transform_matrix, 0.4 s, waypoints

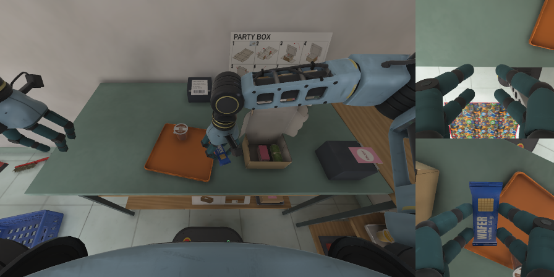R 377 -38 95, 0 0 -100, -37 93 0, 29, tips 19 -21 130, 19 24 131, -19 23 130, -19 -22 130. L 331 368 212, 0 -1 -100, 0 -100 1, 26, tips 19 21 131, 19 -21 131, -19 -21 131, -19 21 131. Base. Head 0 54. Camera 126 2 511, 58 0 -81, 0 -100 0
right matrix: -0.929 -0.370 0.002 0.377 -0.370 0.929 0.002 -0.038 -0.003 0.001 -1.000 0.095; gripper: 0.029; thumb: 0.019 -0.021 0.130; index: 0.019 0.024 0.131; middle: -0.019 0.023 0.130; ring: -0.019 -0.022 0.130
left matrix: 1.000 0.004 -0.003 0.331 0.004 -1.000 -0.005 0.368 -0.003 0.005 -1.000 0.212; gripper: 0.026; thumb: 0.019 0.021 0.131; index: 0.019 -0.021 0.131; middle: -0.019 -0.021 0.131; ring: -0.019 0.021 0.131
base: 0.000 0.000 0.000
head: 0.001 0.949

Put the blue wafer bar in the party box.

right matrix: -1.000 0.005 -0.006 0.388 0.005 1.000 -0.001 -0.191 0.006 -0.001 -1.000 0.093; gripper: 0.014; thumb: 0.019 -0.001 0.122; index: 0.019 -0.008 0.116; middle: -0.019 -0.008 0.117; ring: -0.019 0.008 0.116
left matrix: 1.000 0.004 -0.003 0.331 0.004 -1.000 -0.004 0.368 -0.003 0.004 -1.000 0.212
head: 0.002 0.948
